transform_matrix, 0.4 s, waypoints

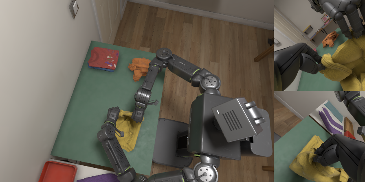R 388 -18 158, -1 -11 -99, 6 99 -11, 1, tips 12 28 105, 18 41 105, 4 42 105, -11 38 103, -23 39 92. L 525 -24 157, -1 -35 -94, 3 94 -35, 2, tips 13 -30 105, 18 -45 106, 8 -45 106, -11 -39 103, -24 -40 92. Base. Camera 428 200 1155, 1 -36 -93, -98 -20 7
right matrix: -0.998 0.060 -0.009 0.388 0.060 0.992 -0.111 -0.018 0.003 -0.111 -0.994 0.158; gripper: 0.001; thumb: 0.012 0.028 0.105; index: 0.018 0.041 0.105; middle: 0.004 0.042 0.105; ring: -0.011 0.038 0.103; little: -0.023 0.039 0.092
left matrix: -1.000 0.025 -0.008 0.525 0.026 0.937 -0.348 -0.024 -0.001 -0.348 -0.937 0.157; gripper: 0.002; thumb: 0.013 -0.030 0.105; index: 0.018 -0.045 0.106; middle: 0.008 -0.045 0.106; ring: -0.011 -0.039 0.103; little: -0.024 -0.040 0.092
base: 0.000 0.000 0.000

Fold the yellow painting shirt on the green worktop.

right matrix: -0.998 0.061 -0.007 0.389 0.061 0.992 -0.114 0.024 0.000 -0.114 -0.993 0.148; thumb: 0.018 0.065 0.084; index: 0.015 0.020 0.094; middle: 0.004 0.031 0.099; ring: -0.011 0.039 0.103; little: -0.023 0.040 0.092
left matrix: -0.999 0.033 -0.022 0.526 0.040 0.904 -0.426 0.017 0.006 -0.426 -0.905 0.147; gripper: 0.000; thumb: 0.018 -0.067 0.083; index: 0.016 -0.022 0.095; middle: 0.005 -0.034 0.100; little: -0.023 -0.040 0.092
base: 0.000 0.001 0.001
